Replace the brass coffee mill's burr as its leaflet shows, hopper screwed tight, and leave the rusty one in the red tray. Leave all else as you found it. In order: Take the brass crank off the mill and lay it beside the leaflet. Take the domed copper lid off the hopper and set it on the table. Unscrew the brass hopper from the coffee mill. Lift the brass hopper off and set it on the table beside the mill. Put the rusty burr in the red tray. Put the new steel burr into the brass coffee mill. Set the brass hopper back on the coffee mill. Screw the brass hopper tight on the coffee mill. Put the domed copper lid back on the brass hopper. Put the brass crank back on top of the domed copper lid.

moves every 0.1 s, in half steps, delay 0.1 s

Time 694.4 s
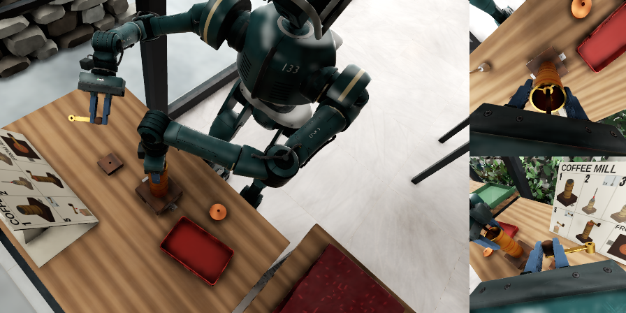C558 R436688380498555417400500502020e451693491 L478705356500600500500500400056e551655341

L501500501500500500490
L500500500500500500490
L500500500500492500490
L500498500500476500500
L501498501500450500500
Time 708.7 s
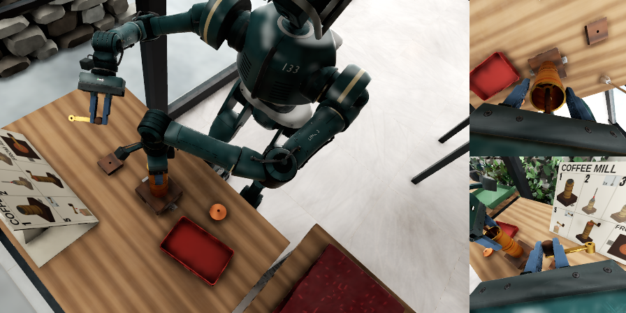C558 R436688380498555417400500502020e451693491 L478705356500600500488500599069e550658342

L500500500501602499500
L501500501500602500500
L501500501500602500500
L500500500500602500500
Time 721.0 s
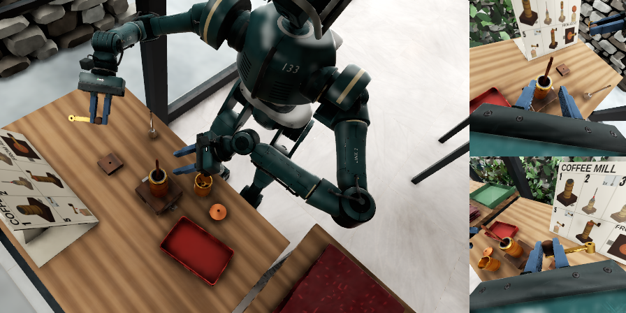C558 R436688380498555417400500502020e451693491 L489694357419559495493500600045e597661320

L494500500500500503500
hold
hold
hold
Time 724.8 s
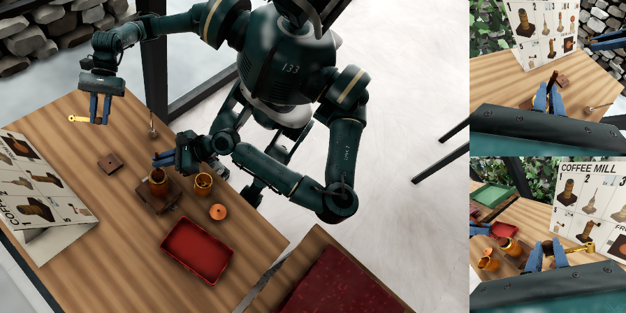C558 R436688380498555417400500502020e451693491 L475691355418557495494500600007e586660322

L510478485495504489500
L518498472494506481500
L527516461492506477500
L530530456490508471500
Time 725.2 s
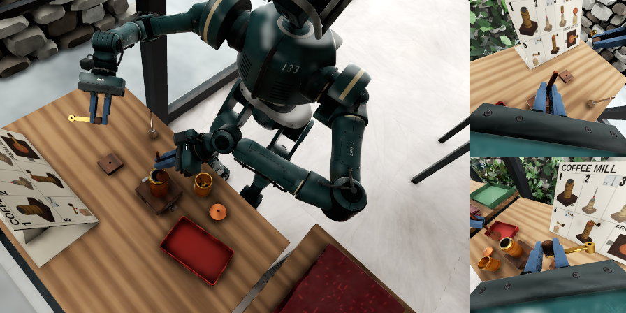C558 R436688380498555417400500502020e451693491 L478688350425566495497505600007e587653322

L533538456488508467500
L531538460490508466500
L528536463490510466500
L528536466488510464500
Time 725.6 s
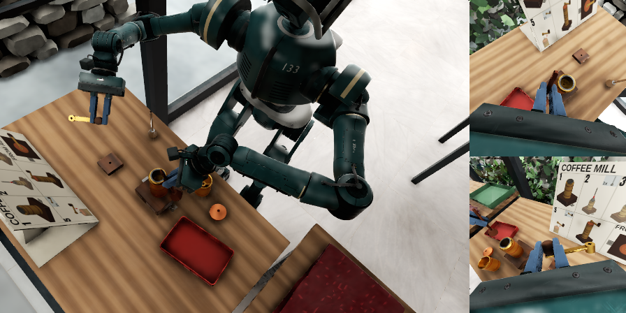C558 R436688380498555417400500502020e451693491 L485696341443582494506512599007e588648322

L527534467487510466500e479484506
L525532468488510467500e473482509
L524530470488508467500
L525530471487508466500
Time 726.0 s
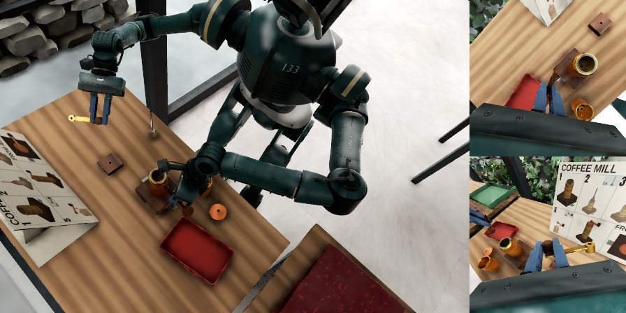C558 R436688380498555417400500502020e451693491 L491704334466594490518517597007e583645323

L525530471488510464500
L526530470488510464500
L524530470488508467500
L524530470488508467500
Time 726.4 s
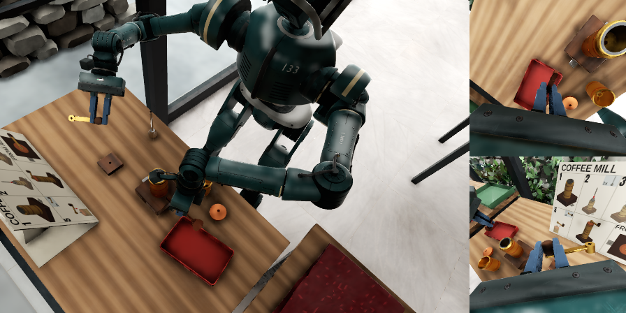C558 R436688380498555417400500502020e451693491 L497711327491598483530519593007e575644326

L525530468487510466500
L527532467487510466500
L527536467490510466500
L525540465490510466500
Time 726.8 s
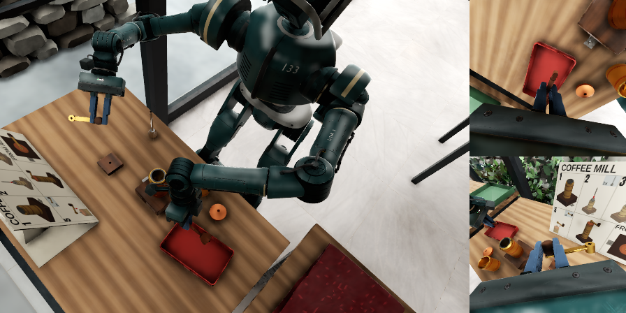C558 R436688380498555417400500502020e451693491 L502719320516595474542518589007e567646329

L525544465487510466500
L524548470487508468500
L518548475491508473500
L512536483492506480500
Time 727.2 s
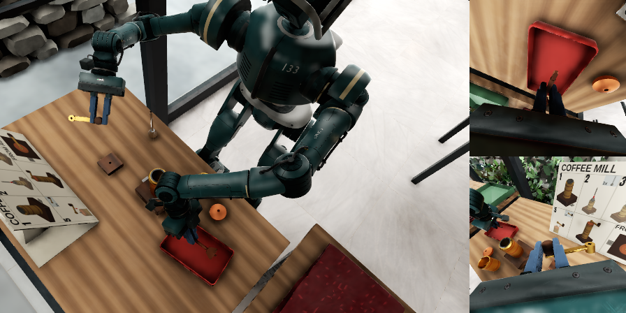C558 R436688380498555417400500502020e451693491 L508729313537586465552513585007e558653335

L506522495495504489500
L501510499497502494500
hold
hold
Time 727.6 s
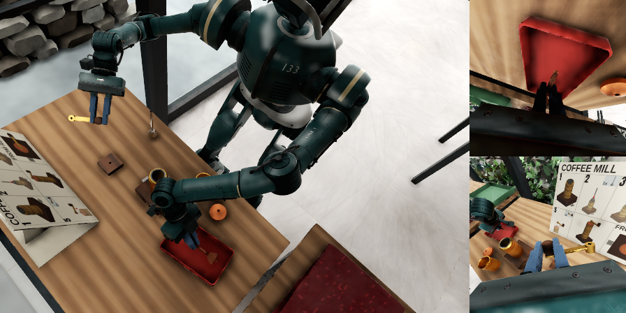C558 R436688380498555417400500502020e451693491 L509734311543582461555511583007e554658338

hold
L501506501
L503516503
L503526506499498499500
L503530506
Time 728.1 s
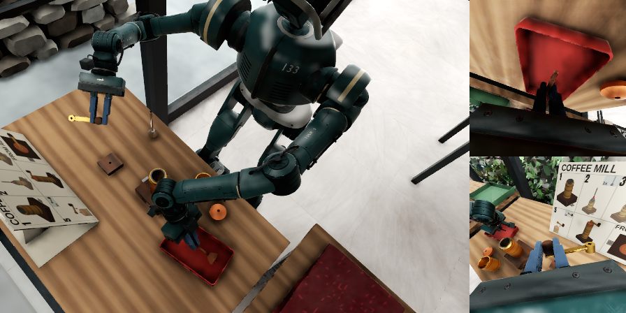C558 R436688380498555417400500502020e451693491 L510736312543582461554511583007e554659338

L503528506500498500500
L503522503
L501516501
L500510500
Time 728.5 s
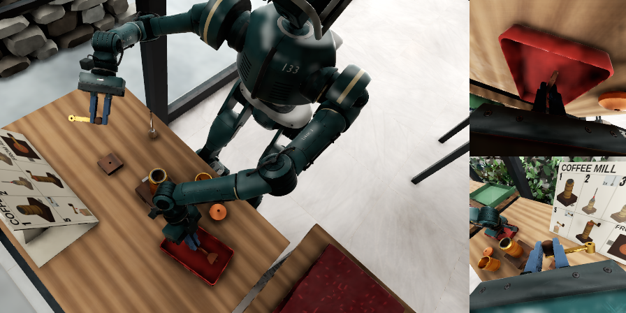C558 R436688380498555417400500502020e451693491 L510742313543582462553511584007e553663340

hold
hold
hold
L500500500500500500519
hold
